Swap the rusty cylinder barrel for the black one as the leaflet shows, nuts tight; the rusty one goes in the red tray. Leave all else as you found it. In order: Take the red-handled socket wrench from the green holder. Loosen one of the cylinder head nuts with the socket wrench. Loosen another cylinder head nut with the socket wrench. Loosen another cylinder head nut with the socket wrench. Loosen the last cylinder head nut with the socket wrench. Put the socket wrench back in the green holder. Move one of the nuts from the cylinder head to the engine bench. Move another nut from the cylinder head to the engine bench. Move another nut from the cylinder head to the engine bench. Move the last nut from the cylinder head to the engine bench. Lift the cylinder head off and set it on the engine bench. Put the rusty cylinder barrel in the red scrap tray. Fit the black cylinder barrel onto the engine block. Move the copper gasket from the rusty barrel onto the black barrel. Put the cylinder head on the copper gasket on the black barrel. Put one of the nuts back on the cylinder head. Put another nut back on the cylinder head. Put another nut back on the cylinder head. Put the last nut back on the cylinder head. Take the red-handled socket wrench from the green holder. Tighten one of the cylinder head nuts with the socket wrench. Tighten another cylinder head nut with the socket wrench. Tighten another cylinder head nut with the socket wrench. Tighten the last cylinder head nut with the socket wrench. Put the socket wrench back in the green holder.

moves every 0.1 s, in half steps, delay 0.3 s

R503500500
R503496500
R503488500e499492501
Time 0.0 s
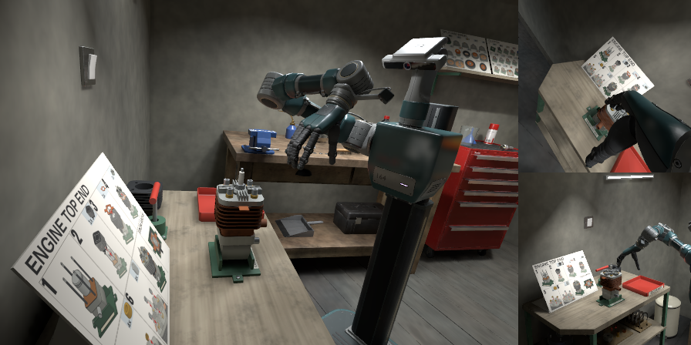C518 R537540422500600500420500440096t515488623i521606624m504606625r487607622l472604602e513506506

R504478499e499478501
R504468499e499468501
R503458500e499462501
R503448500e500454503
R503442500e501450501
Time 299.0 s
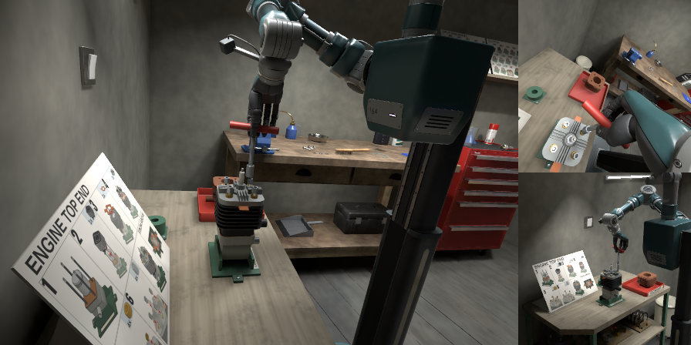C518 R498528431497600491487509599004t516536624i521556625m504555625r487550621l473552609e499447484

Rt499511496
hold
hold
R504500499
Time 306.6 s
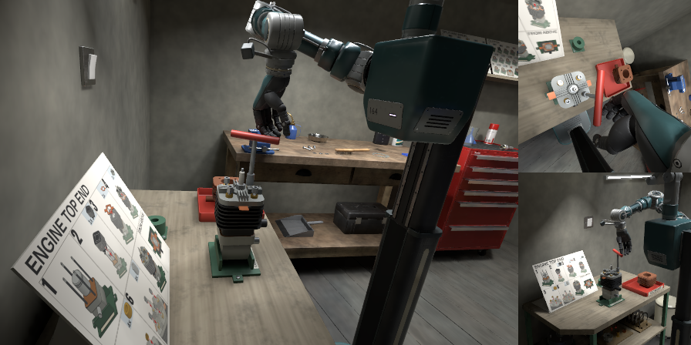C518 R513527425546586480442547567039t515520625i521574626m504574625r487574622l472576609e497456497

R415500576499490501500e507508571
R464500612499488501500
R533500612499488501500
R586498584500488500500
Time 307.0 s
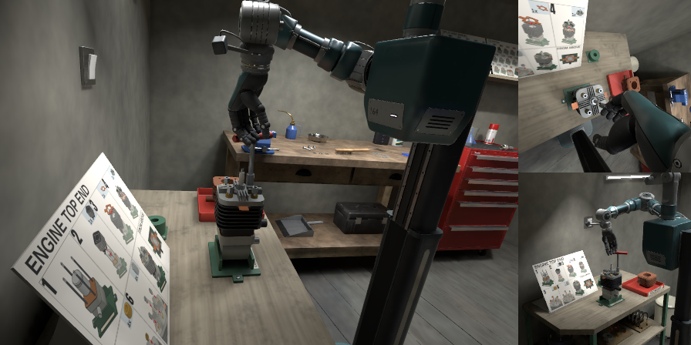C518 R497527414549586484438547562038t515520625i521573626m504573625r487574622l472576609e495459487

R616498522501488501500
R615500461503488500500e491480456
R577502407503488500500e477480401
R522502382501488499500e476492382
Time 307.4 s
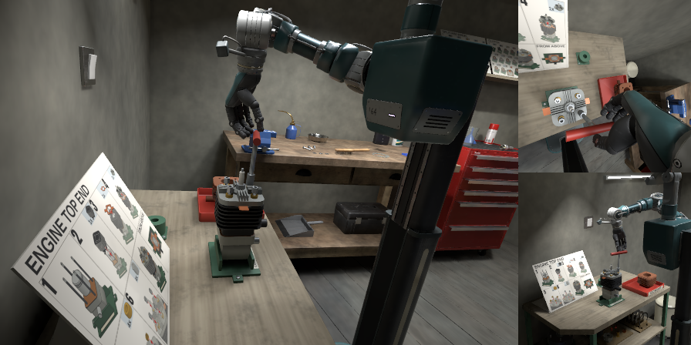C518 R499527436550586487432547556038t515520625i521573626m504574625r487574622l472576609e499459508

R457500394499488499500e482508409
R409500434499488499500e490516452
R391500502500490500500
R403500560499490501500
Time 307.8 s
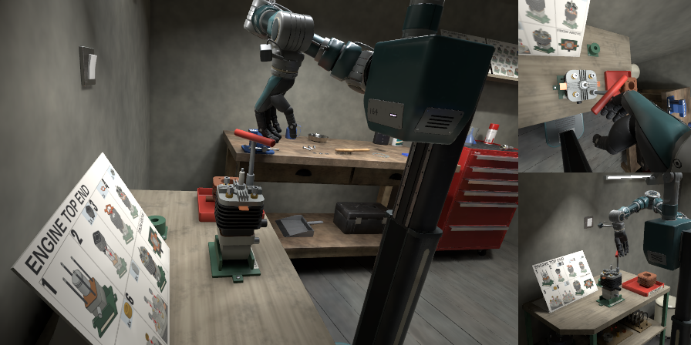C518 R514527421550586493427546551039t515520625i521574626m504574625r487574622l472576609e496456491

R451498605499490501500
R509500619499488501500
R572500586500488500500
R602500537501490504500e516486537
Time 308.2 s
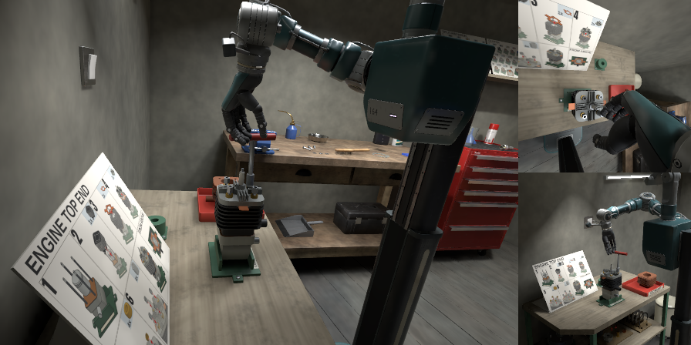C518 R493527421551586497423547544038t515520625i521573626m504573625r487574622l472576609e496459496

R564508494504496530500
R505518473504504557500
R471526467501508571500
R468526472500508569500
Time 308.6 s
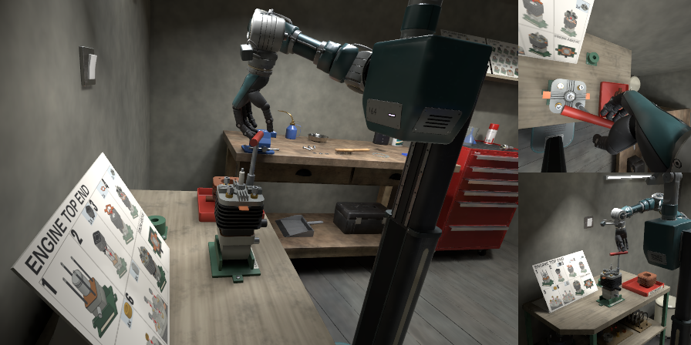C518 R504528437550587500420546538039t515520625i521573626m504574625r487574622l472576609e500459508

R482516484501504544500
R496506493501502518500
hold
hold
